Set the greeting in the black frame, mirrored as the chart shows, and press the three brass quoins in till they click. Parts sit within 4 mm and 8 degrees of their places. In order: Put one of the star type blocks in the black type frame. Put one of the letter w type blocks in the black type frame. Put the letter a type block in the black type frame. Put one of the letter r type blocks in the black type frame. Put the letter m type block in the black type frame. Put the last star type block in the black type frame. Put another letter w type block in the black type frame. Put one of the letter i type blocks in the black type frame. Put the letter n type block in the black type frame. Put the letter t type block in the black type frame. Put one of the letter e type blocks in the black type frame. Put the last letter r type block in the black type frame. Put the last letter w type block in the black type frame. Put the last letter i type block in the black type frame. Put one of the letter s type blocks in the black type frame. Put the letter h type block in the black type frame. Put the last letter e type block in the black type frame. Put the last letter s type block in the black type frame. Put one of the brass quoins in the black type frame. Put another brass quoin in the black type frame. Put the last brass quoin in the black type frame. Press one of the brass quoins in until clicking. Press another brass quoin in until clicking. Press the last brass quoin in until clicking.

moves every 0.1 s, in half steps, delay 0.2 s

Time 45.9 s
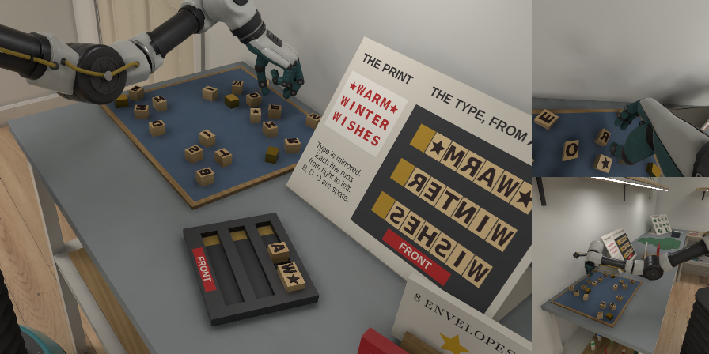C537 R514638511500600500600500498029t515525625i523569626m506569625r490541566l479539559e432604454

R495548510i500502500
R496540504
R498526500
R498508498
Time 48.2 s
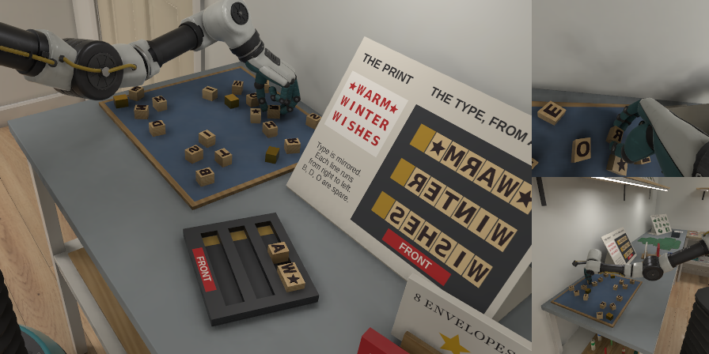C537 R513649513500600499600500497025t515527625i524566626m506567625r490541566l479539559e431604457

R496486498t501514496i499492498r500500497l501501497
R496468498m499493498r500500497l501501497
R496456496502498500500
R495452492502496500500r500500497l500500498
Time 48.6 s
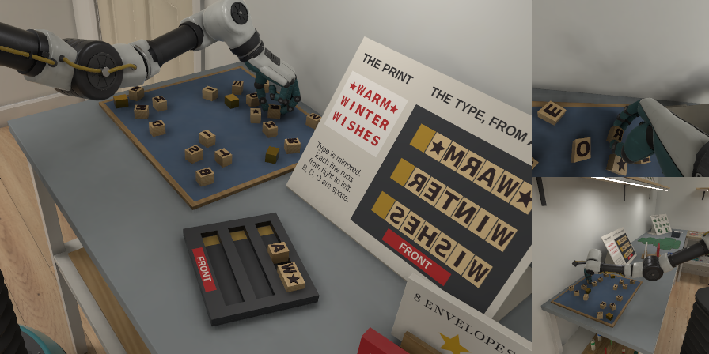C537 R513648513500600499600500497023t515529624i523566626m507567625r490541563l479539556e431604456

R492458481500492500500
R485466463500484500500r500501497l500500498
R477478444500474500500
R469488426500464500500
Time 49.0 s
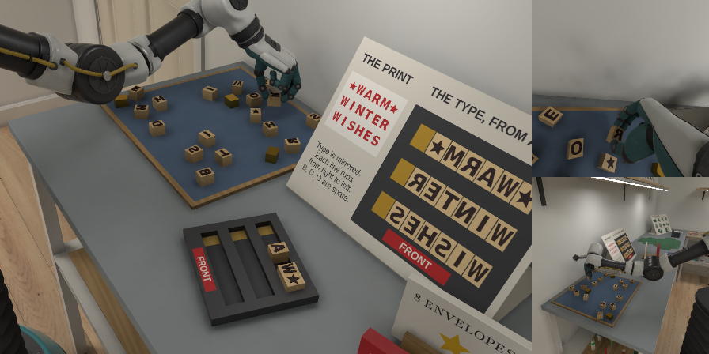C537 R512639510500600500600500501023t515528624i523566625m506566625r490541559l479540553e432608450

R467494417500460500500r499501498l500501499
R464496413502458500500
R465496419500460502500
R470496438500468502500
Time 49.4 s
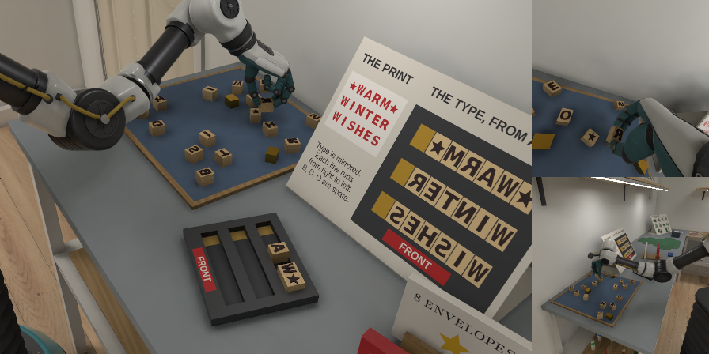C537 R507638495501600500597499526023t515528624i523566625m506566625r490542557l479540552e438617422

R481496464500480502500r500501499l500501499
R491498485
hold
hold
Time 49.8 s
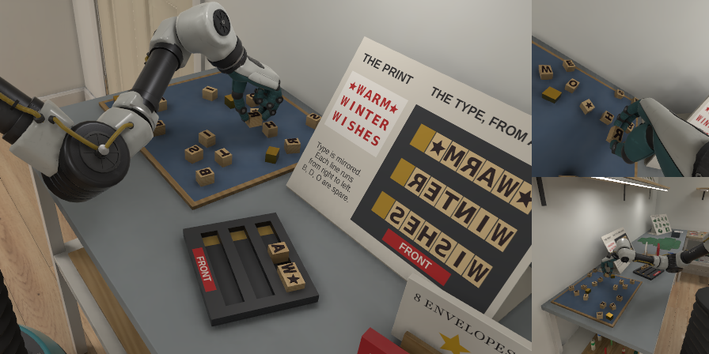C537 R502638484500600500590500544023t515528624i523566625m506566625r490543556l478541551e444612403

hold
hold
hold
hold
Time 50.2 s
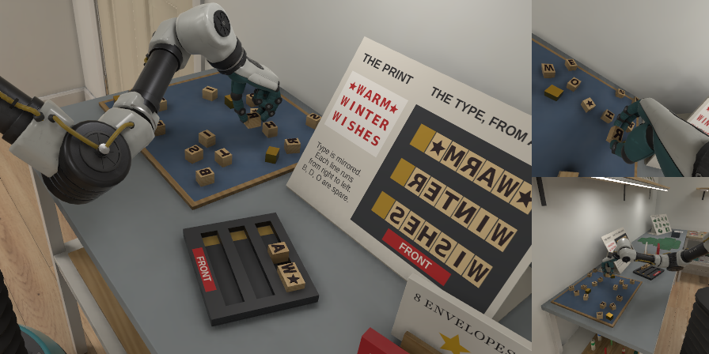C537 R502638484500600500590500544023t515528624i523566625m506566625r490543556l478542551e444612403

R500496500
hold
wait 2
B499500497
B496498487
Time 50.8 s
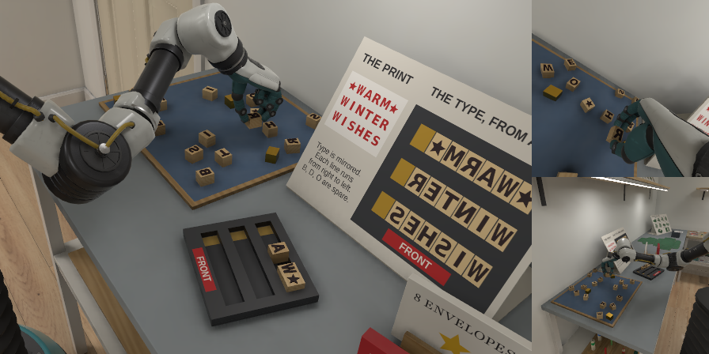C537 R502638484500600500590500544023t515528624i523566625m506566625r490543556l478542551e444612403

B491496470
B486494454
B482493442
B480492436
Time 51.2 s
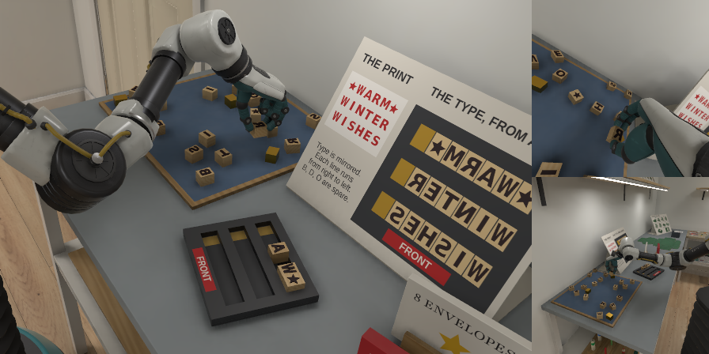C537 R507638467500600500593500537023t515528624i523566625m506566625r490543556l478542551e443612390

B479492434
B481492440
B484493450
B489496465
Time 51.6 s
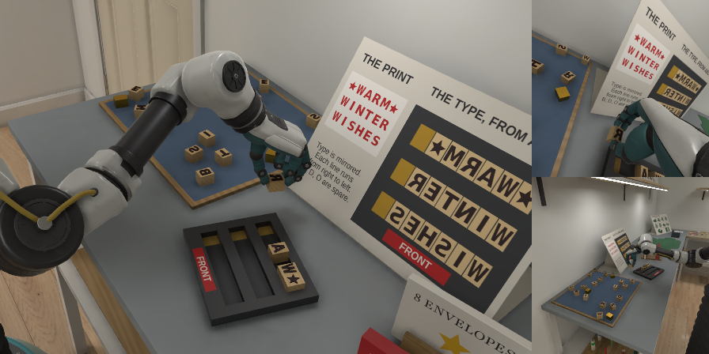C537 R513638424500600501598500519023t515528624i523566625m506566625r490543556l478542551e436612362

B495498482
hold
hold
hold
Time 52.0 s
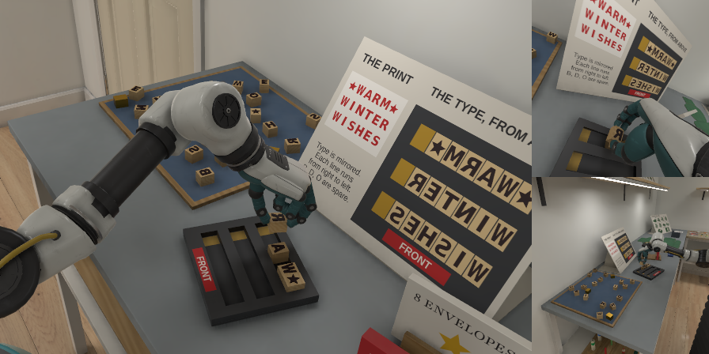C537 R513637409500600501599500512023t515528624i523566625m506566625r490543556l478542551e432612352

hold
hold
hold
hold
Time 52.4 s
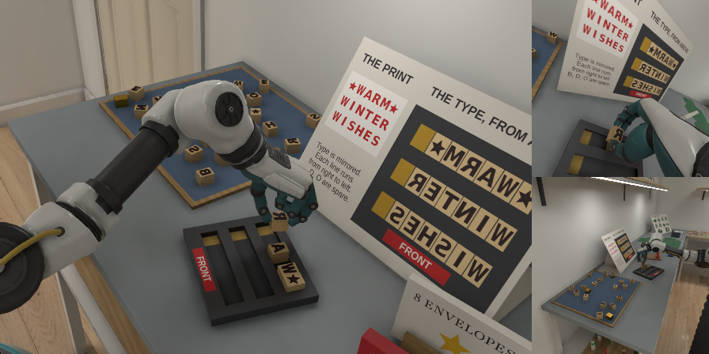C537 R513638410500600501599500512023t515528624i523566625m506566625r490543556l478542551e432612353

hold
R494504503500490496500
R490512503501478492500
R486516501503474486500
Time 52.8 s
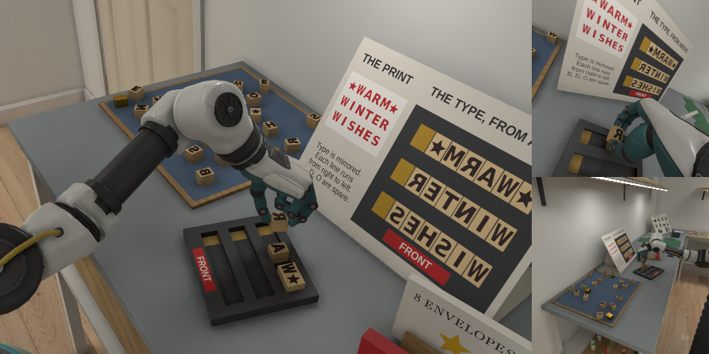C537 R513638410501600501599499514023t515528624i523566625m506566625r490543556l478542551e432612352

R486512501504476480500
R488508501505482484500
R492502501503490490500
Rt500513497
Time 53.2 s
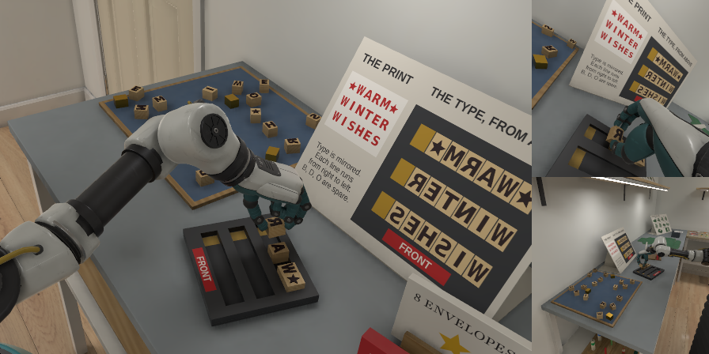C537 R511642410512599504594488531023t515528624i523566625m506566625r490543556l478542551e428609341

R498498502
hold
hold
hold
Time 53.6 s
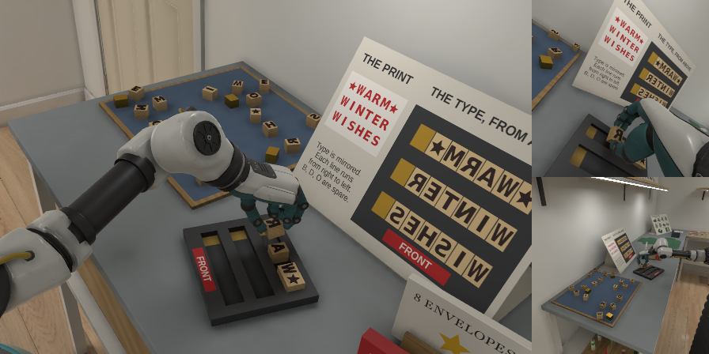C537 R511642410513599504594486532023t514528624i523565625m506566625r490543556l478542551e428609340

R498510502500504500500
R500524504500506498500
R498526502500506498500
R498516500
R494508499
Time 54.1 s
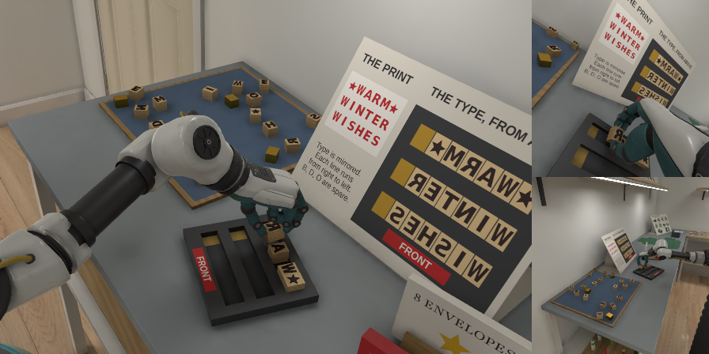C537 R511645411514599504594485529023t514528624i523565625m506566625r490543556l478542551e426613344

R492502497500500502500
R498502498495500514500
R506504499492500525500
R509504491494500521500
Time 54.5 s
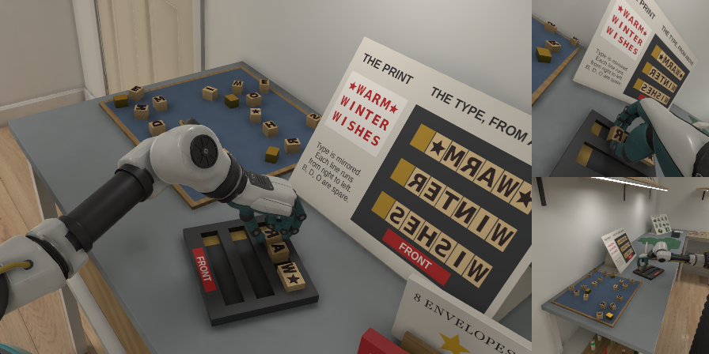C537 R511648410513599504595487529023t514528624i523565625m506566625r490543556l478542550e426614344

R510502477497500510500
R509498469
R508494473
R504496482
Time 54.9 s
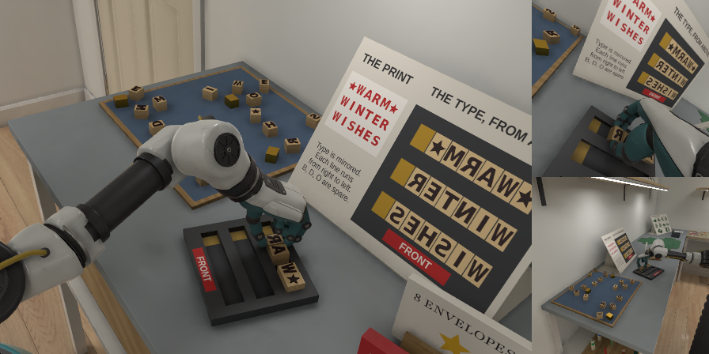C537 R513649407501600500596500529023t514528625i523565625m506566625r490543556l478542550e429610345

R503500488
hold
hold
hold
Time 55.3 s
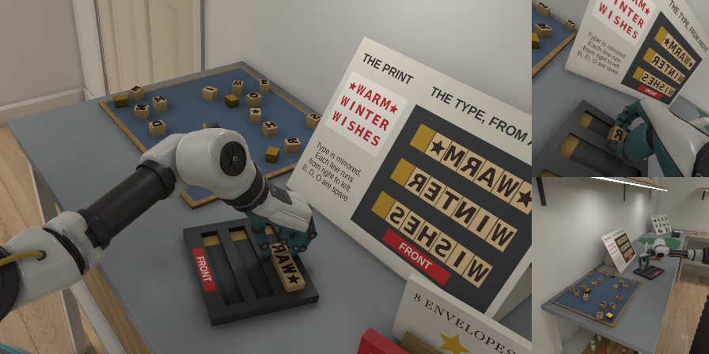C537 R514649403501600500596499529023t515528625i523565625m506566625r490543556l478542550e430608342

Rt500507498i500496499m500497499
Rt500501500i500499500m500499500
Rt500498500i500502500m500502500
Rt500496500i500504500m500504500
Rt500495500i500505500m500505500
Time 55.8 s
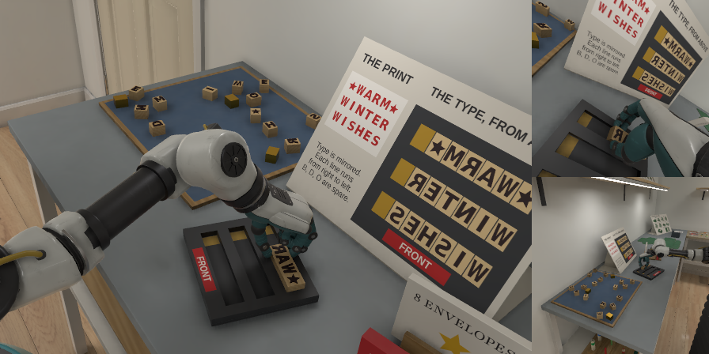C537 R514649403501600500596499529024t515527625i524566626m506567625r490543556l478542550e430608342

Rm500503500
Ri500502500m500501500
Rt500496500
R496488500
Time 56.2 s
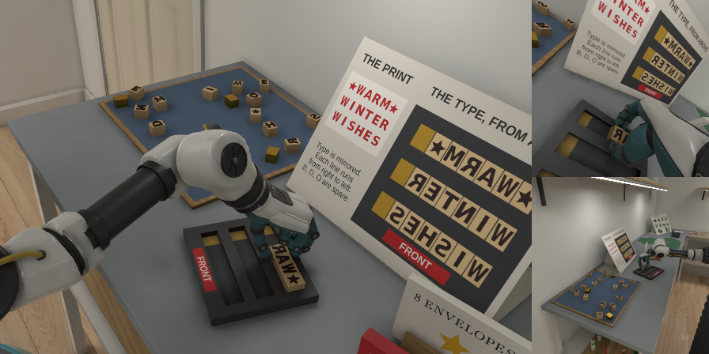C537 R514649403501600500596499529032t515524624i524571626m506571625r490543556l478542550e430608342

R496472500
R489454515500492500500r500499502l500499501
R476442542500480500500t500501500r500497503l501498505
R460448576500464500500r500498506l500499504
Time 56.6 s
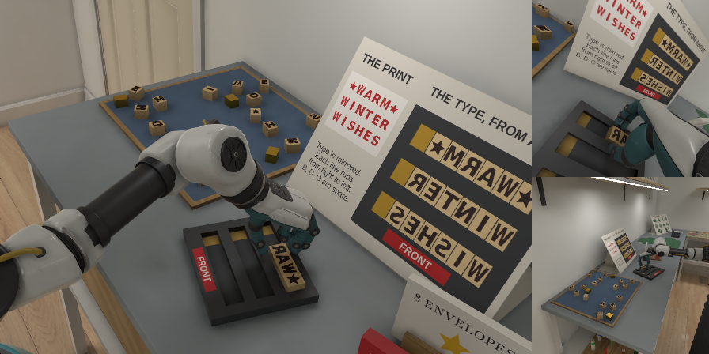C537 R513645404500600500595500530035t515521624i524571626m506571625r490543556l478542551e431605340

R447470601500452500500r500499504l501498504
R438488614500446500500l500499504
R434494618500444500500r500500502l501499504
R436496618500444500500r500500502l500501503
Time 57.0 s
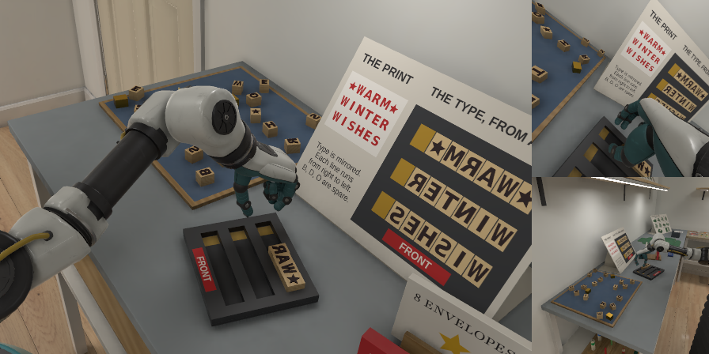C537 R503639423500600500581500558034t515522624i524571626m506571625r490541562l478539556e431613352

R436496618500444500500r500500502l501500502
R436498616500446500500r500500502
R436498616500446500500r500500502
R436496614500444500500r500500502
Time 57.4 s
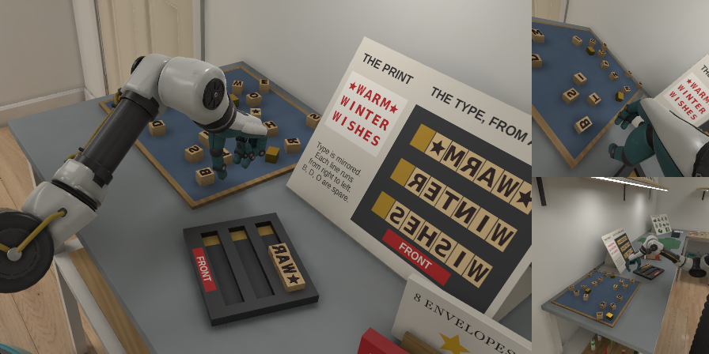C537 R490639448500600500552500585034t515522624i524571626m506571625r490540564l479539559e426623377

R436496616500444500500
R436496614500444500500
R434498616500444500500
R436496614500444500500
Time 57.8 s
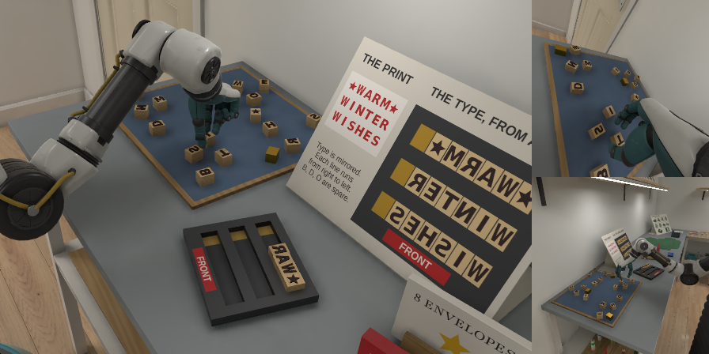C537 R477639472500600500514500599034t515522624i524571626m506571625r490540566l479539560e420622403

R436496614500446500500
R436496614502446500500
R438496612502446500500
R441496604502450500500
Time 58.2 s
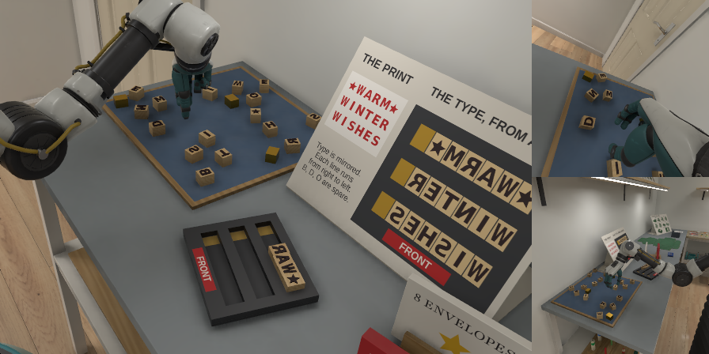C537 R464639496500600499475501597034t515522624i524571626m506571625r490540566l479539560e416612425

R449496587500458498500
R461498562500470498500
R479496534500484500500
R489498513502492500500
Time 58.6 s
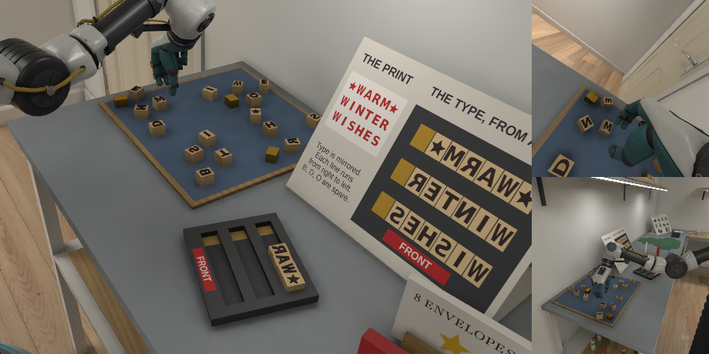C537 R454639515501600499446501584034t515522624i524571626m506571625r490540566l479539560e415595440

hold
R496498498500500500500
hold
hold
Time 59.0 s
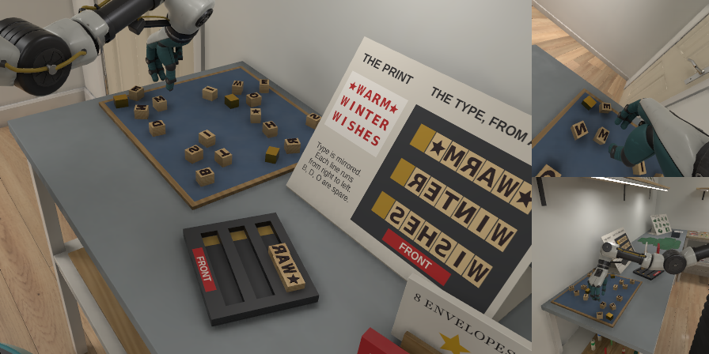C537 R453639517501600500443500582034t515522624i524571626m506571625r490540566l479539560e416592441

R487516493
R479536488
R481546488500500502500
R490538495
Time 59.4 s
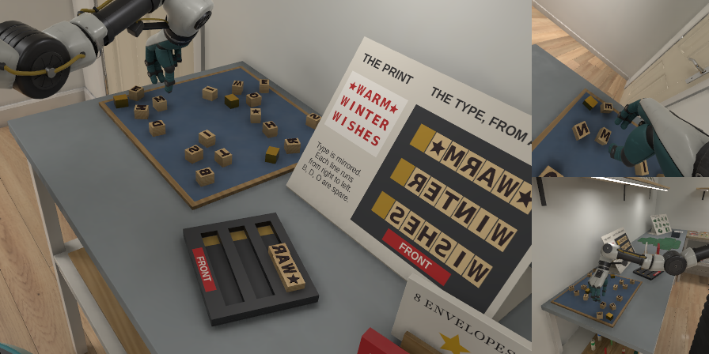C537 R452643516500600499444501583034t515522624i524571626m506571625r490540566l479539560e414596440

R496524498
R498510498
hold
hold
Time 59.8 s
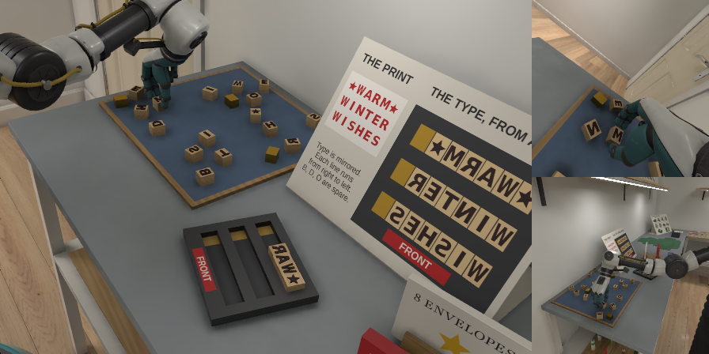C537 R451649515499600500444500583034t515522624i524571626m506571625r490540566l479539560e413598439

hold
Rt500505500i500494500m500495500
hold
Ri500494500m500495500
Rt500504500i500494500m500495500
Rt500499500i500499500m500494500
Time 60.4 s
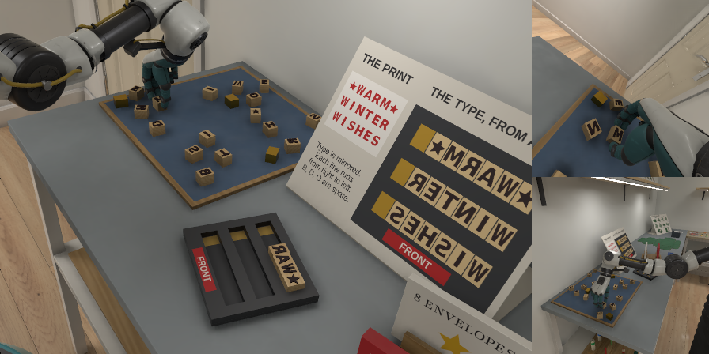C537 R451649515499600500444500583026t515526624i524566626m506567626r490540566l479539560e413598439

Rt501505499i500497499m500498499
Rt501512497i499495498m500497498r500500497l500500498
R496498500t501517496i499493498m500496497
R496488500r500500497l501500497
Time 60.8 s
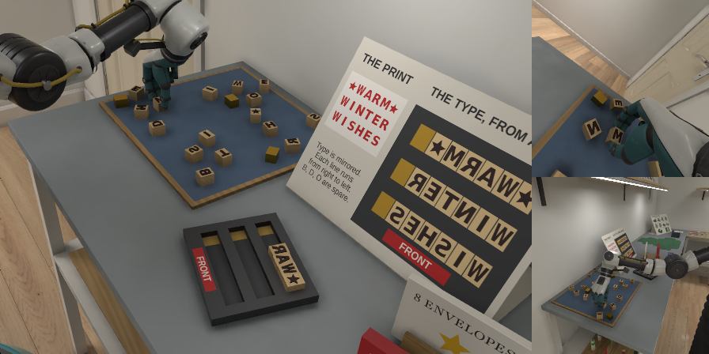C537 R451649515500600500444500583024t515525625i524564626m506565626r490540566l479539560e413598439

R496470500i499492498m500493498r500500497l501501497
R498456496502502498500
R499452492502504498500r500500497l500500498
R508464477500510500500r500500497l500500498
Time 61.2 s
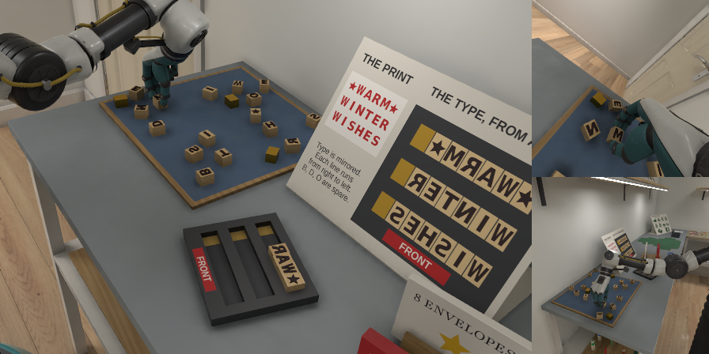C537 R451646515500600500444500583023t515527624i524564626m506565625r490540562l479539556e413598439

R522482454500522500500
R538496428500534500500t502515496r500501497l500501498
R550498407500546500500
R557496395500552502500
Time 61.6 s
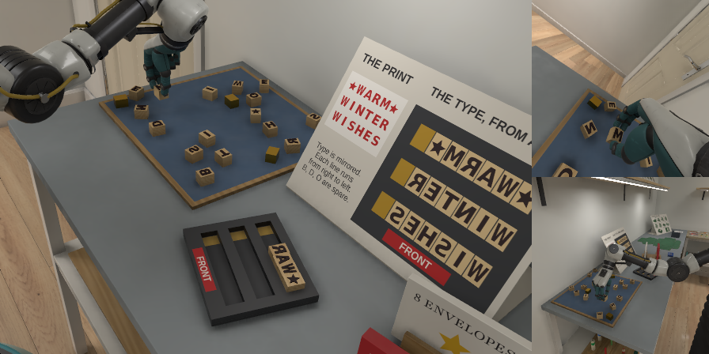C537 R454640509500600501454500589023t515527624i524564626m506565626r490540559l479540554e412608432

R557498393502554502500r500501499l500501499
R557498393502554500500
R557498395502552500500
R559498392502554500500r499501499l500501499
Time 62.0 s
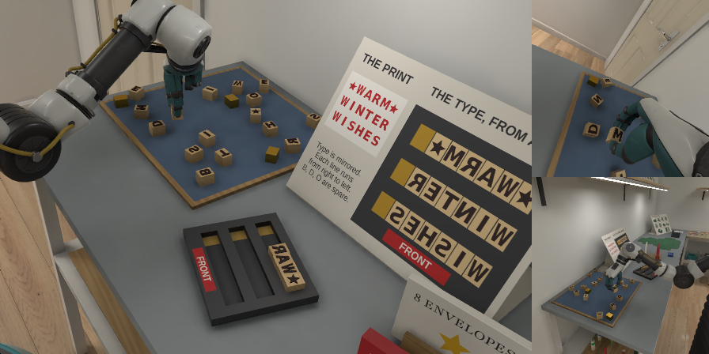C537 R466640487500600502489498599023t515527624i524564626m506565626r490541557l478541552e415621412

R559498392502554500500
R559498390502554500500
R557498391504554500500
R557500393504554498500
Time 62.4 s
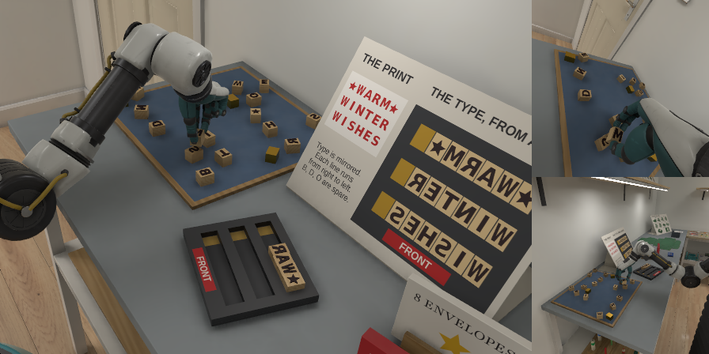C537 R479640464501600504528496596023t515527624i524564626m506565626r490542556l478542551e420626388

R557500393504554496500
R557500393504554496500
R557500393504556496500
R557500393506556495500
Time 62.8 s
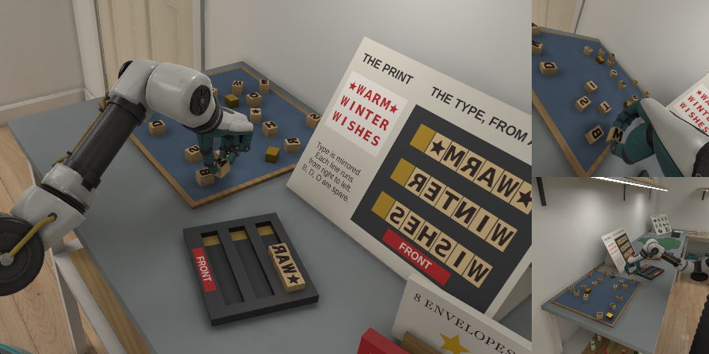C537 R491641442505600505562493578023t515527624i524564626m506565626r490542556l478542551e424622362

R557502395506554495500
R552502403503548494500
R543500420501542494500
R529498443502530496500
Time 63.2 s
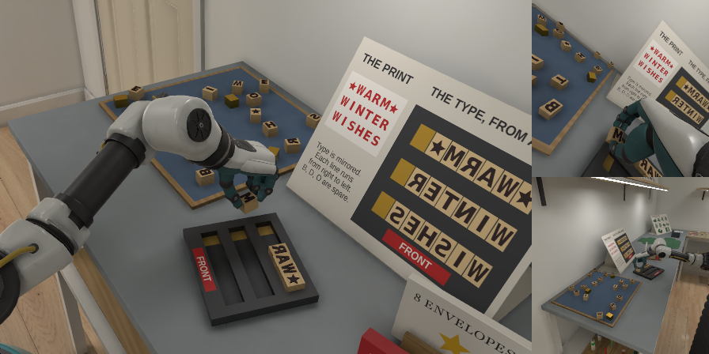C537 R504642419510599506587488548023t515527624i524564626m506565626r490542556l478542551e427611342

R515498471500518498500
R505498488
hold
hold
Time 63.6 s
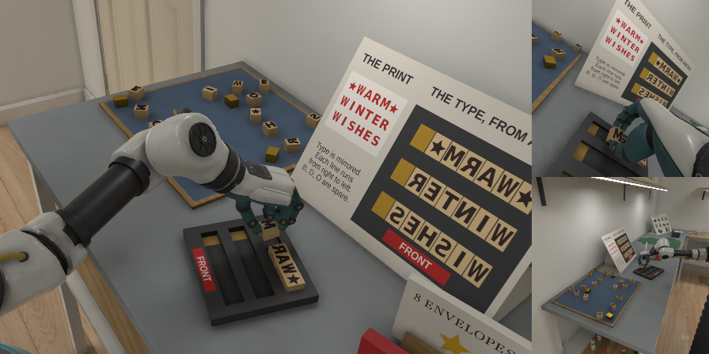C537 R510642409513599505594486531023t515527624i524564626m506565626r490542556l478542551e428606337

hold
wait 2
R498498502
hold
hold
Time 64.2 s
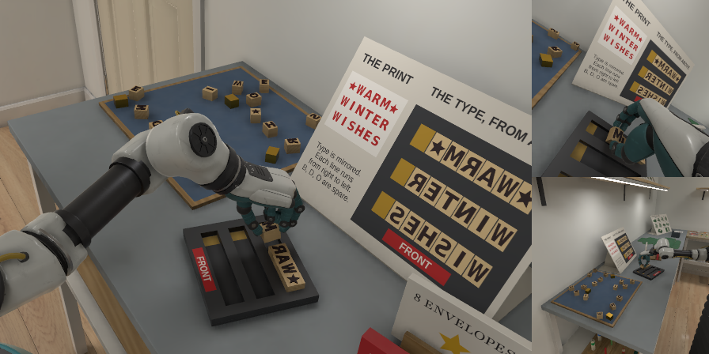C537 R510642409513599505594486531023t515527624i524564626m506565626r490542556l478542551e428606337

hold
R504496504502502500500
R509496507504504500500
R509496507
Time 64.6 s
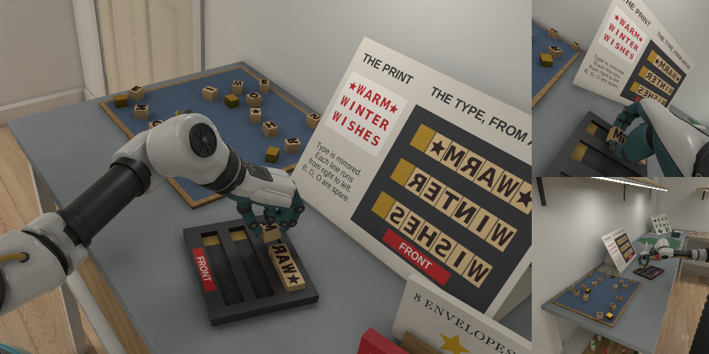C537 R510642409513599505594486531023t515527624i524564626m506565626r490542556l478542551e428607338

hold
R500496502500502498500
hold
R498496500500500500500
